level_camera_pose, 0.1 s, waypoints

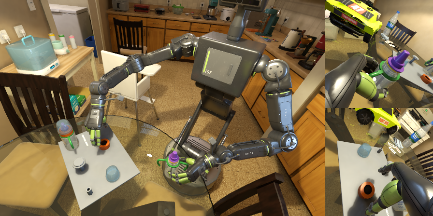R -248 598 495, 1 100 0, -7 0 -100, 96, tips 15 -12 123, 23 103 125, 6 102 126, -10 40 66, -22 39 60. L 100 634 363, -84 42 33, 37 1 93, 53, tips 16 -13 124, 22 -81 126, 4 -81 125, -12 -78 121, -28 -76 109. Base. Camera 693, 5 64 77, 100 -8 0
R438650374501600500493500400096t500500500i500500500m500500500r500500500l500500500 L525659341416542533537501593053t500500500i500500500m500500500r500500500l500500500 B500500500

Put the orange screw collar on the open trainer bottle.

Ri500504499m500505500 L525659341416542534538500593038t498474495i499514498m501507498r500504499l500499500
